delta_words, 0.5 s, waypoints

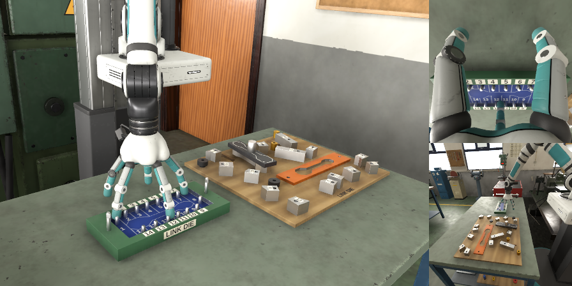R -125 428 750, 3 100 -4, 98 -4 -21, 158, tips 0 -90 147, 85 -28 147, 55 70 146, -53 73 147, -84 -29 147. Base. Camera 457, 2 36 93, 100 -6 0

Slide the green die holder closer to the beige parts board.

R left 13 away 26 tipaway 1t500500500m507498499r500500500l506497502 B500500500
